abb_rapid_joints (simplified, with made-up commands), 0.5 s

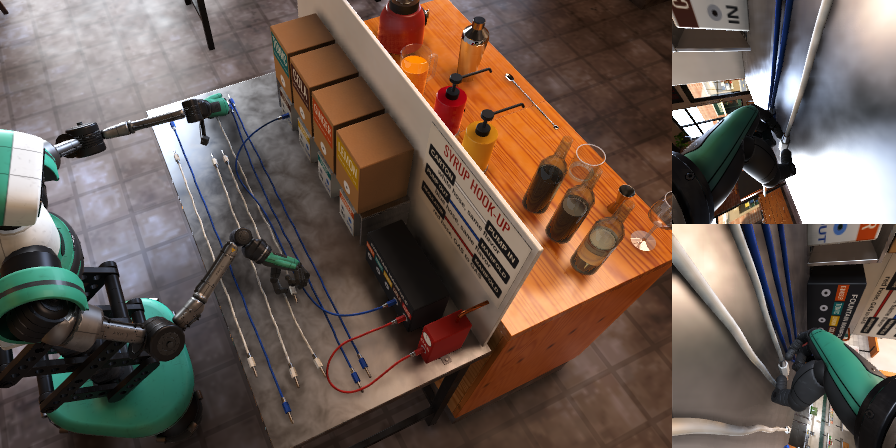R joints 48 15 -39 80 -23 -94 16, 614 -251 803, -10 -72 -68, 99 -12 -2, 15, tips 17 26 106, 17 69 108, 6 43 74, -10 40 66, -21 39 60. L joints 49 45 -32 69 8 -64 -3, 630 534 803, -9 73 -68, -99 -1 13, 8, tips 17 -29 107, 18 -62 107, 6 -43 74, -10 -40 66, -21 -39 60. Torso joints 202. Base. Camera 436 -937 2192, 23 51 -83, 91 -42 0
T_ROB_R: MoveAbsJ [47.5,14.9,-38.8,80.3,-22.5,-93.6,16.2], v10, fine, tool0;
T_ROB_R: g_MoveTo 14.6;
T_ROB_R: Set_thumb [16.7,26.4,106.5];
T_ROB_R: Set_index [17.0,68.7,108.1];
T_ROB_R: Set_middle [6.3,43.4,74.1];
T_ROB_R: Set_ring [-9.8,40.3,65.9];
T_ROB_R: Set_little [-21.5,39.0,59.5];
T_ROB_L: MoveAbsJ [49.4,44.6,-32.2,69.5,7.9,-64.4,-2.7], v10, fine, tool0;
T_ROB_L: g_MoveTo 8.4;
T_ROB_L: Set_thumb [17.4,-29.3,106.5];
T_ROB_L: Set_index [18.0,-62.3,106.5];
T_ROB_L: Set_middle [6.2,-43.1,74.4];
T_ROB_L: Set_ring [-9.5,-40.0,66.2];
T_ROB_L: Set_little [-21.3,-39.0,60.0];
Set_torso [202.4];
Set_base [0.0,0.0,0.0];

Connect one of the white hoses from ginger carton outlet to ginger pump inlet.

T_ROB_R: MoveAbsJ [42.5,17.6,-40.5,88.5,-27.4,-94.8,20.6], v80, fine, tool0;
T_ROB_R: g_MoveTo 16.8;
T_ROB_R: Set_thumb [16.9,25.7,106.9];
T_ROB_R: Set_index [16.6,68.9,108.0];
T_ROB_R: Set_middle [6.3,43.4,74.3];
T_ROB_R: Set_ring [-9.9,40.4,65.3];
T_ROB_R: Set_little [-21.3,39.0,59.6];
T_ROB_L: MoveAbsJ [49.8,43.9,-32.7,67.8,7.9,-64.0,-3.3], v20, fine, tool0;
T_ROB_L: g_MoveTo 12.1;
T_ROB_L: Set_thumb [17.4,-29.5,106.3];
T_ROB_L: Set_index [17.0,-69.3,110.5];
T_ROB_L: Set_middle [5.5,-43.3,74.3];
T_ROB_L: Set_ring [-9.5,-40.0,65.4];
T_ROB_L: Set_little [-21.2,-39.1,60.1];
Set_base [0.1,-0.1,0.0];
